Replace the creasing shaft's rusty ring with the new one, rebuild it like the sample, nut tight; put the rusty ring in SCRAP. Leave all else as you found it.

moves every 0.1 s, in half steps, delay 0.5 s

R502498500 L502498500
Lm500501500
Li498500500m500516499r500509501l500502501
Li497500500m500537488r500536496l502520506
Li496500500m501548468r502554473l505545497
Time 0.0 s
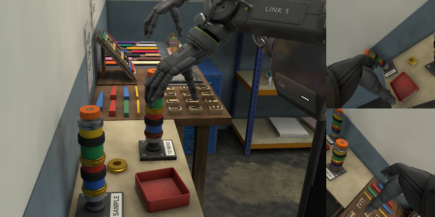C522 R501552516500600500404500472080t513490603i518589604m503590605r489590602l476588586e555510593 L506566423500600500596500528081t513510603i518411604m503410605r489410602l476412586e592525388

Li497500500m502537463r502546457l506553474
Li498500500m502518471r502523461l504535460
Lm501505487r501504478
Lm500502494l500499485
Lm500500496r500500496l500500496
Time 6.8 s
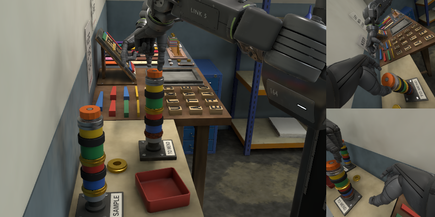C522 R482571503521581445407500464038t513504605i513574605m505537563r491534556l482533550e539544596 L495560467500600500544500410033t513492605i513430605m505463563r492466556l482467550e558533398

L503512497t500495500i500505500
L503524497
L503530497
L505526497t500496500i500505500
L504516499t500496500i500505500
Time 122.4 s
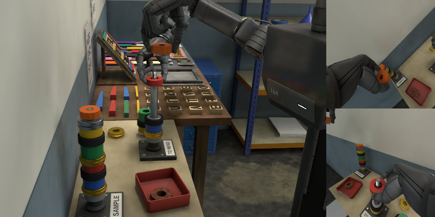C522 R495573467521581445407500464024t512514604i512563605m506538553r492536547l482535543e521534575 L499537413500600500600500500020t513484605i512439605m505463553r492464547l482465542e588514382

hold
hold
hold
R502500500t500517497i503483496
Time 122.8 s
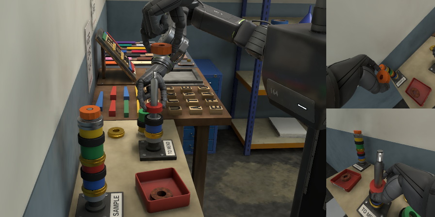C522 R495590468521581445407500464024t512514604i512563605m506538553r492536547l482535543e518541574 L499537413500600500600500500020t513484605i512439605m505463553r492464547l482465542e588514382

R501498502t500506499i501494499
R499488510t500499500i500501500
R495474521t500499500i499501500
R480468546t499498500i499502500
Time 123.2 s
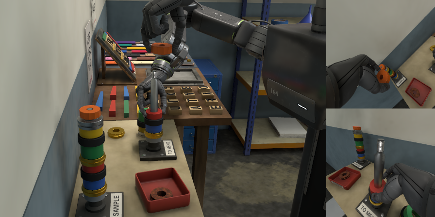C522 R495593468521581445407500464024t512514604i512563605m506538553r492536547l482535543e518543574 L499537413500600500600500500020t513484605i512439605m505463553r492464547l482465542e588514382

R462474569t500498500i500502500
R437500577t500495500i500505500m500499502r500500501l500500501
R417528574t500491500i500510500m500499505r500497503l501498502 Lt500477493
R403550566t500492500i500509500r500498505l500498504
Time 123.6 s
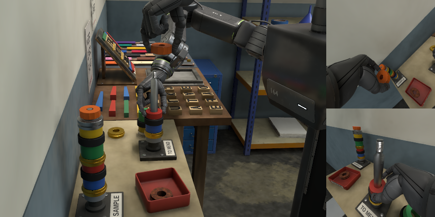C522 R495593468521581445407500464026t513513604i512565605m506538553r492536547l482535543e518543574 L499537413500600500600500500020t513484605i512439605m505463553r492464547l482465542e588514382

R400562561i501506500m500500505r500499503l500499503
R410580553m500500505r500500502l500500502
R429592544r500500502l500501503
R456592528
